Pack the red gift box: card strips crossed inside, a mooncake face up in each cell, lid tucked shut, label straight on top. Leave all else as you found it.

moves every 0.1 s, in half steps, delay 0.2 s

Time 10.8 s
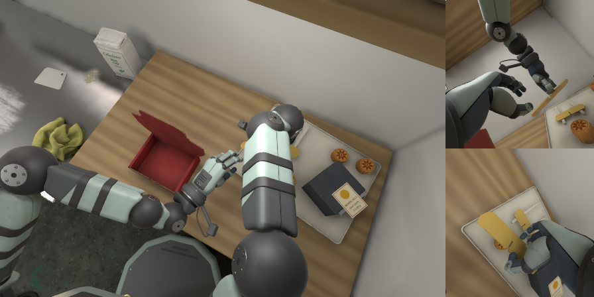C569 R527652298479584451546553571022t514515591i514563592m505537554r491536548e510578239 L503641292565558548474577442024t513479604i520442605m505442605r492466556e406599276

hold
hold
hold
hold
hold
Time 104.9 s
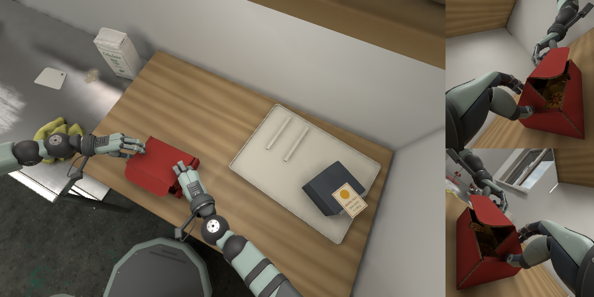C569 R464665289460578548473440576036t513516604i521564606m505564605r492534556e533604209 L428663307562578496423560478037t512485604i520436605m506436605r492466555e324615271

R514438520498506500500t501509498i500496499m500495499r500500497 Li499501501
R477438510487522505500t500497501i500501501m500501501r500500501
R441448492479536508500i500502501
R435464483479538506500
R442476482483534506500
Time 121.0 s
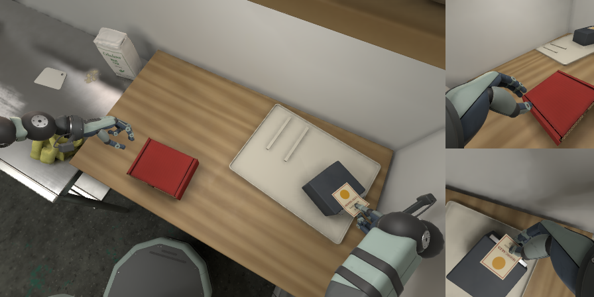C569 R588662264475570567540571442000t513532605i520544606m505544605r492534556e530600211 L424651312547582467442500419020t513477604i520445605m506444605r492466555e329598269

Rm500499498
Rt501509497i499494498m500497498
Rm500497499r500500498
Rr500500498
Rt500509497r500500498e499514512
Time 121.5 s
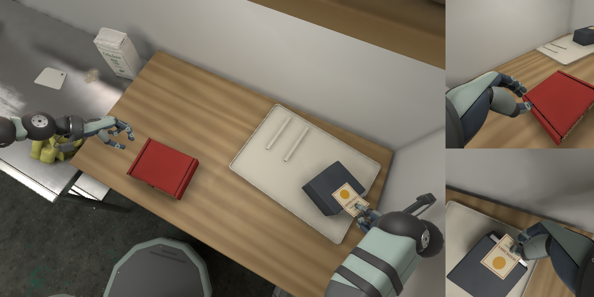C569 R588662264475570567540571442000t513534604i520543606m505544604r492534553e530600212 L424651312547582467442500419020t513477604i520445605m506444605r492466555e329598269

Rr500500498e498522520
Re496520522
Rr500500498e494520523
R496484496
R497466494r500501498
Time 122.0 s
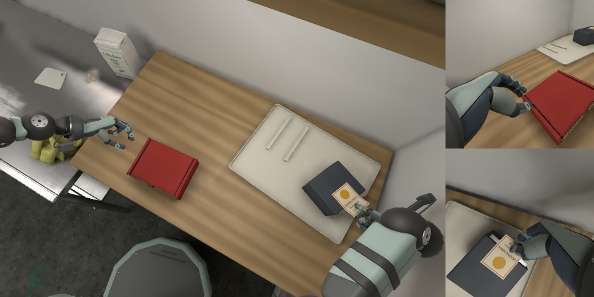C569 R588662264475570567540571442000t513533604i521543605m505543604r492534550e530603214 L424651312547582467442500419020t513477604i520445605m506444605r492466555e329598269

R493446489
R487432487500498500500
R474434481501482494500
R458444478503464486500t501509497r500501499e506434424
R448456476502452482500e509434398
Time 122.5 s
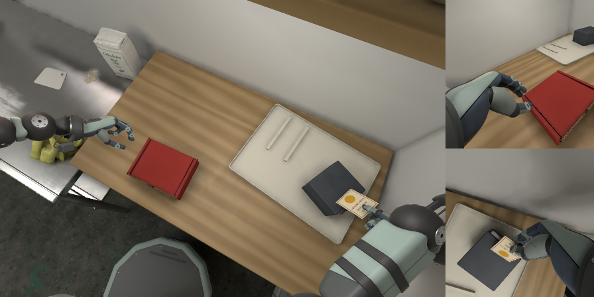C569 R587650262474570566542570442000t512534604i521542605m505543605r492535548e528599216 L424651312547582467442500419020t513477604i520445605m506444605r492466555e329598269

R444468478500446480500e503450412
R443478484496446481500e495466435
R441486490494446481500
R438490494492444481500
R438492494488446481500
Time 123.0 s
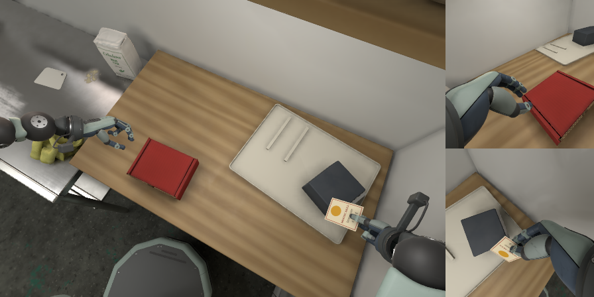C569 R572641256457576549574560471000t512534604i521542605m505544605r492536547e528584193 L424651312547582467442500419020t513477604i520445605m506444605r492466555e329598269

R438494498486446480500
R438498500486446482500
R435504503484448482500
R435506505482448482500
R433508505480448484500
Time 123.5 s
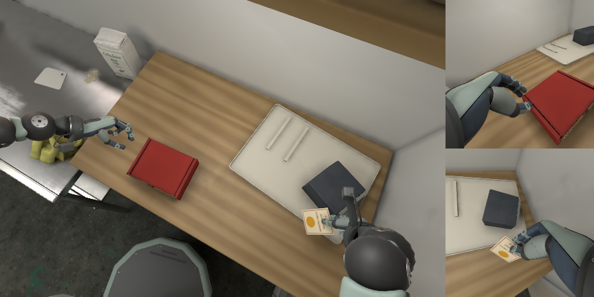C569 R555641255455588515589544509000t512534604i521542605m505544605r492536547e525578187 L424651312547582467442500419020t513477604i520445605m506444605r492466555e329598269

R433508507478448484500
R435512509477450486500
R432514511477448486500t502509497
R434514513477448488500
R434516513475450487500e469488551
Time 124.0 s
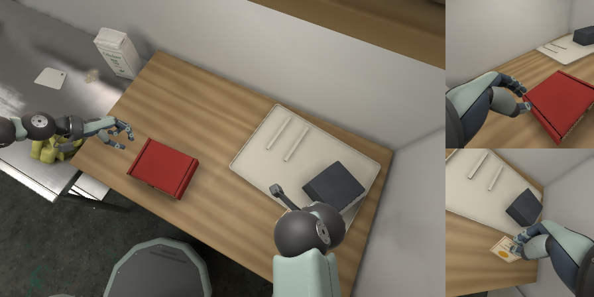C569 R538644256471593477582537544000t512534604i521542605m505544605r492536547e518571192 L424651312547582467442500419020t513477604i520445605m506444605r492466555e329598269

R434518511475450487500e470494553
R436518511475450487500
R436516513475450489500
R436516513473448491500
R438516514473450491500
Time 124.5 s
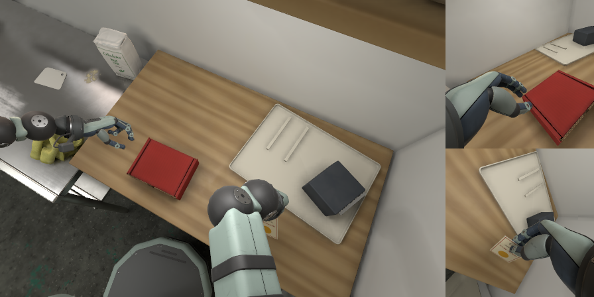C569 R522648259502585448558542570000t513534604i521542605m505544605r492536547e508567205 L424651312547582467442500419020t513477604i520445605m506444605r492466555e329598269

R438518514473450491500
R442516512475450493500
R442516512472448495500
R444514512472448495500
R444512512474448495500e450510537
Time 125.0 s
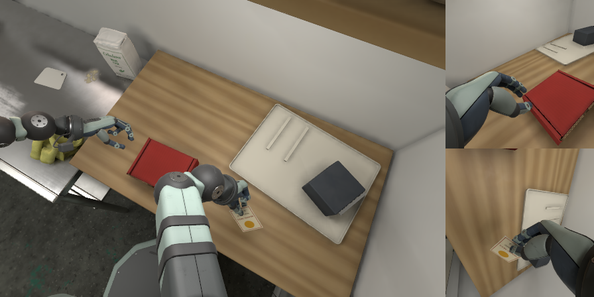C569 R506652263537568437525559577000t513534604i521542605m505544605r492536547e493565219 L423651312547582467442500419020t513477604i520445605m506444605r492466555e329598269

R447512510474448495500
R451510509474448497500
R453508509474448499500
R455506509476448499500
R455502509476448499500
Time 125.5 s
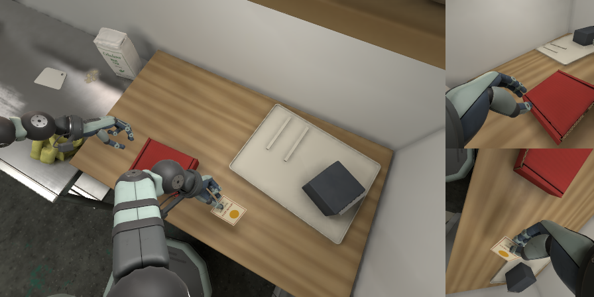C569 R494655267567552446494576565000t513534604i521542605m505544605r492536547e478567228 L423651312547582467442500419020t513477604i520445605m506444605r492466555e329598269

R457500508476448499500
R459498508478446502500
R463496506477446504500
R465494506477448504500
R467492507479446504500
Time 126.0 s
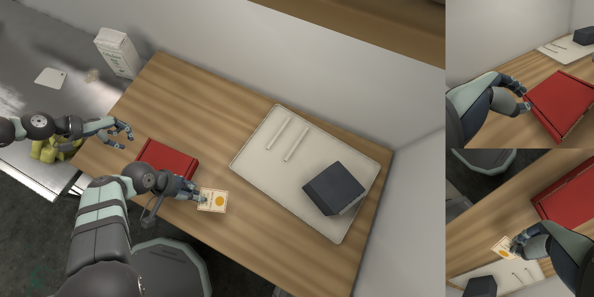C569 R481655271588542479465588532000t513534604i521542605m505544605r492536547e466567230 L423651312547582467442500419020t513477604i520445605m506444605r492466555e329598269

R469488507479446506500e495490489
R471484505479446506500
R475482505481446508500
R477480506481446510500
R477476506483444510500
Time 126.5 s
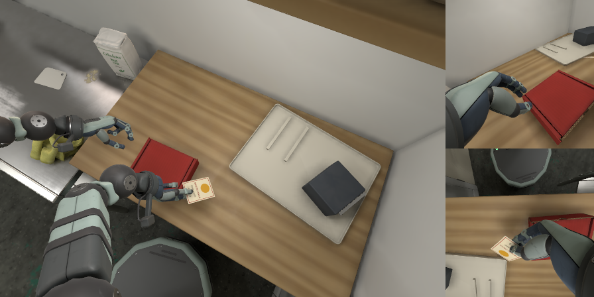C569 R473653275588545512455589495000t513534604i521542605m505544605r492536547e462564226 L423651312547582467442500419020t513477604i520445605m506444605r492466555e329598269

R477476508485444510500
R459490528489448507500
R434506553494450503500
R418518570498452500500t503509497
R416522572500454500500e455540544
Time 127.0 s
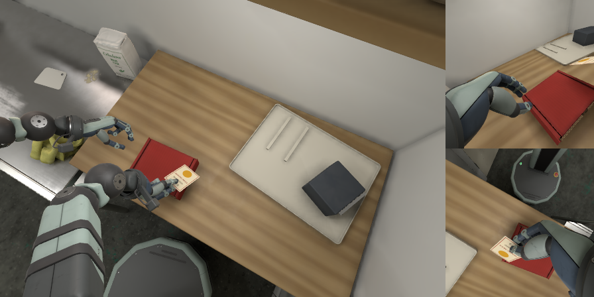C569 R462649282566557549461582457000t513534604i521542605m505544605r492536547e462560221 L424651312547582467442500419020t513477604i520445605m506444605r492466555e329598269

R445514547500470500500e478532534
R480504514502488502500
R500498498
hold
hold
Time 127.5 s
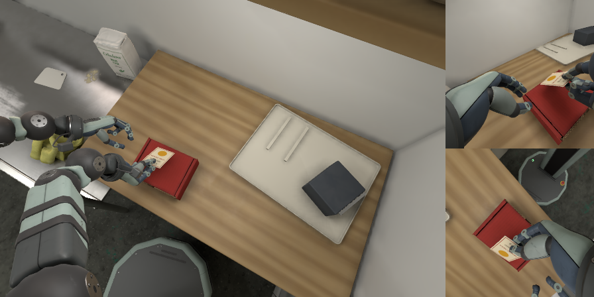C569 R447653295550558565475581447000t513534604i521542605m505543605r492536547e453567228 L423651312547582467442500419020t513477604i520445605m506444605r492466555e329598269

hold
R502502498
R506502499
hold
hold
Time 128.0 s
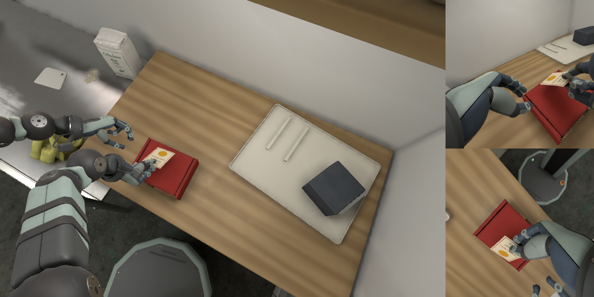C569 R447653295550558565475581447000t513534604i521542605m505543605r492536547e454567228 L423651312547582467442500419020t513477604i520445605m506444605r492466555e329598269

hold
R501506494502502502500 L515504494510522501500
R499514492502504504500 L529510491518544502500
R501518492501504506500 L535512492522552502500
R501518494503504506500 L535512490522554502500
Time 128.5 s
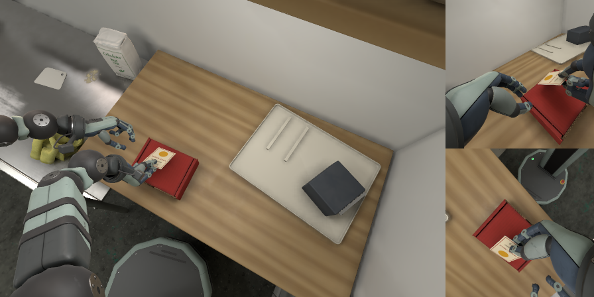C569 R447654295550558565473581448000t513534604i521542605m505543605r492536547e454567229 L425652311542584466433504426020t513477604i520445605m506444605r492466555e331598270

R499518492503506506500 L533510487522554500500
R499516492502504504500 L532510487522550500500
R499514494502502502500 L532512487524552503500
R500512496 L533510487524552503500
R501510494 L535510488522552500500
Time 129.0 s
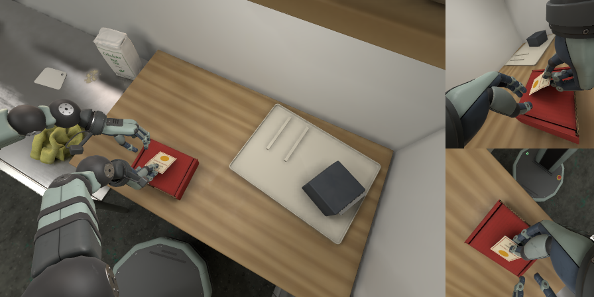C569 R447659294550559564467581451000t513534604i521542605m505543605r492536547e457568231 L434656309524591468406514470020t513477604i520445605m506444605r492466555e343597275

R501510492 L533512487522552500500
R499510492500500502500 L532512487522552502500
R497508494 L532510487522552502500
R499508494 L534512485522552502500
R499510494 L532512485522552502500
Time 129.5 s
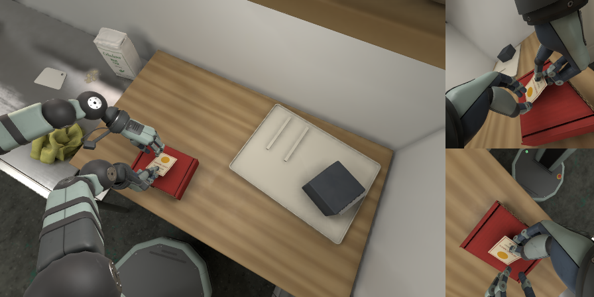C569 R446662293549559564467581451000t513534604i521542605m505543605r492536547e457569232 L442659307509597480404514523020t513477604i520445605m506444605r492466555e361596277

R499510494 L532512487522552500500
R499510494 L528510487522548500500
L517506492514528501500
hold
L498498498500500500500
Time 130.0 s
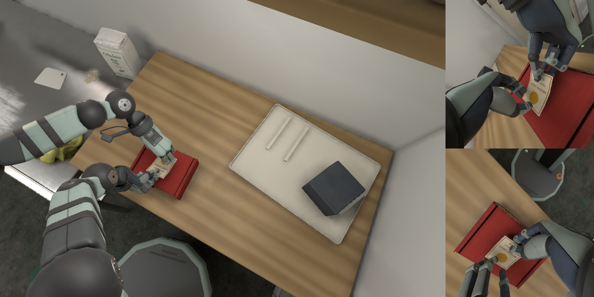C569 R446665292549559564467581451000t513534604i521542605m505543605r492536547e457570233 L450663305503600497425504566020t513477604i520445605m506444605r492466555e381597275

L498498498500500500500
L500502496
L500514496
L498528496
L498528498
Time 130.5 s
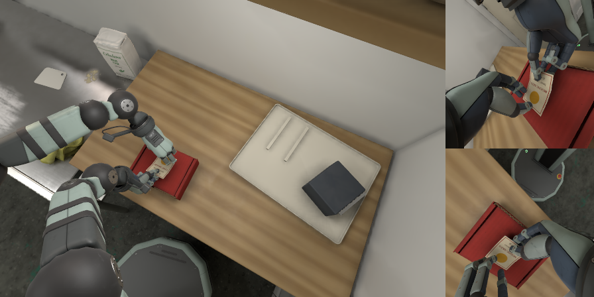C569 R446665291549559564467581451000t513534604i521542605m505543605r492536547e457570233 L450663304502600498426503567020t513477604i520445605m506444605r492466555e382597275

L498520498
L498514496
hold
L500514498t499503501
Lt499504501
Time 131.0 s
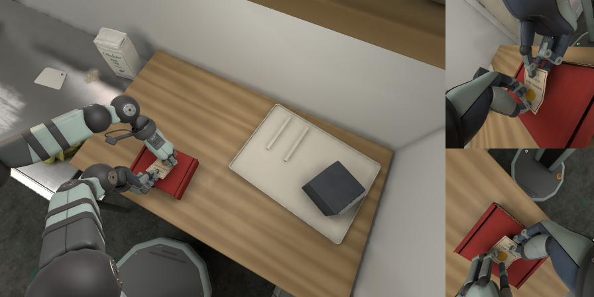C569 R446665291549559564467581451000t513534604i521542605m505544605r492536547e457570233 L450667304502600499426503567017t513474604i520445605m506445605r492466555e383599276

Rt501507498i499497499
Rt500502500i500499500m500499500 Lt499505501
Rt500499500i500501500m500501500 Lt499505502
Lt499506502
Rt500499500i500502500m500501500 Lt498506502
Ri501505501m500502500 Lt498507502
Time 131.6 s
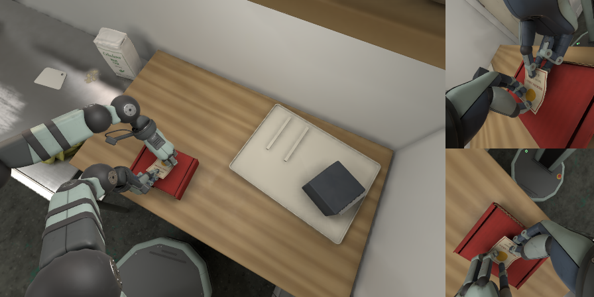C569 R446665291549559564467581451000t513533605i521542606m505544605r492536547e457570233 L450667304502600499426502567018t513475604i520445605m506445605r492466555e383599276

Rt501498499i501508501m500503500
Rt500494499i501513499m500507500r500499502
Ri501515498r500499504 Lt498508501
Rt499497500i500514496m500505500r500499504
Ri499506499r500499505
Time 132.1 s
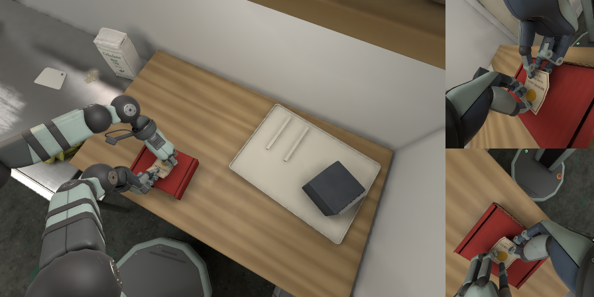C569 R446665291549559564467581451005t513529604i520546607m505548605r492536547e457570233 L450667304502600499426502567018t513475605i520445605m506445605r492466555e383599275

Ri499498501r500499504 Lt497509501
Rm500503501r500499504
Ri500496501
R500500498m500503501
R497500492 Lt497509501
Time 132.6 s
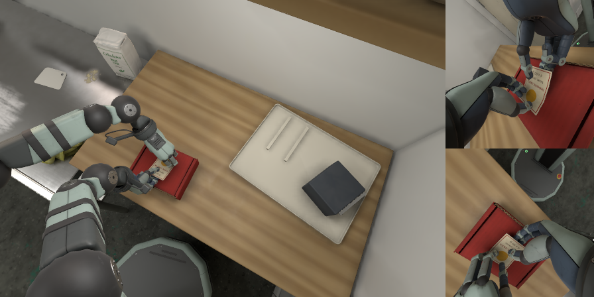C569 R446665291549559564466581451014t512526604i520555605m505551605r492534554e457570233 L450667304502600499426502567019t513476604i520445605m506445605r492466555e383599275

R494498485m500504501
R490496477
R487496470
R484490464m500503501
R488482463 L496512500
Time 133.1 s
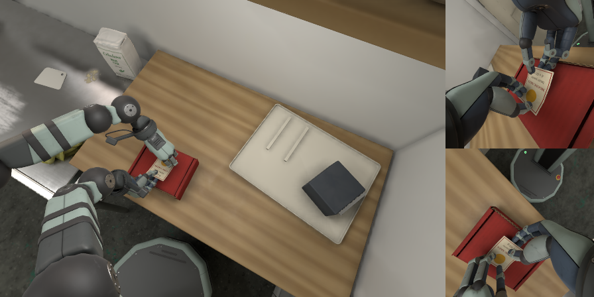C569 R445664288549559564466581451014t512526604i520553605m505553605r492534555e456569232 L450667304502600499426502567019t513476604i520445605m506445605r492466555e383599275

R518474466500494500500m500499500 L494496497t497510502
R546466465500488500500m500498499e550468465 L493480493
R560462462500488500500e561466458 L489474475t500504501
R560462460500488498500e559470452 L482478456t502494499
R558462460500486498500m500499500e558474450 L477492447t502492498
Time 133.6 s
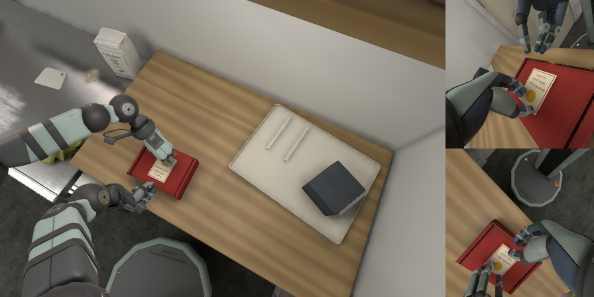C569 R447659279546559566469581450014t512526604i520553605m505554606r492534555e462562224 L449666304502600498426503567027t510484606i520445605m506445605r492466555e382597275

R560462464500486500500 L477508451t502493499e464484498
R562464466500488500500 L485520472e479500504
R560466464500488500500e578496450 L495522491
R560464464500486498500e595510454 L500518498
R558468466500488498500e589518457 L502512498
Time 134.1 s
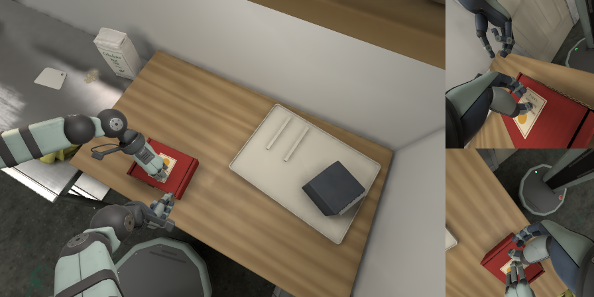C569 R463649269537559572475581446014t512526604i520553605m505553605r492534555e479555208 L444665293502600498426503567020t512477605i520445605m506445605r492466555e373590274

R535478477e553514473
R511492491500498500500e517506494
hold
Lt499498499
R498500500
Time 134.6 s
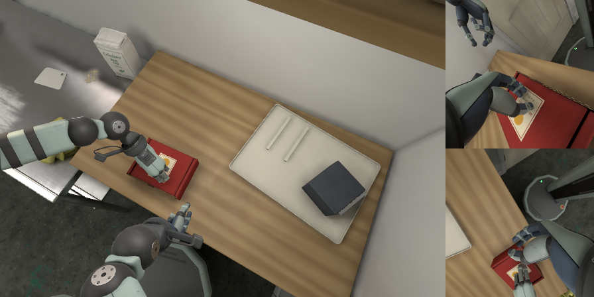C569 R474643262531559575480581444014t512526604i520553605m505553605r492534555e497558198 L445667293502600499426503567021t513478605i520445605m506445605r492466555e374591274

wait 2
L498504498
L498496498
L498482498t499498500
L491460507500490500500t499499500
L474440521500474500500t500500501
